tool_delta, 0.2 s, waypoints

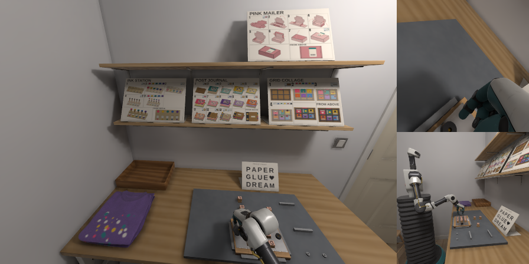R 195 677 424, 0 100 0, -29 0 96, 18, tips 14 23 125, 15 70 125, 6 43 74, -10 40 66, -21 39 60. Base. Camera 757, 0 37 93, 100 0 0

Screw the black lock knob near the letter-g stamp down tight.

R502501510500500499501t500500500i500500501m500500500r500500499l500500500 B500500500
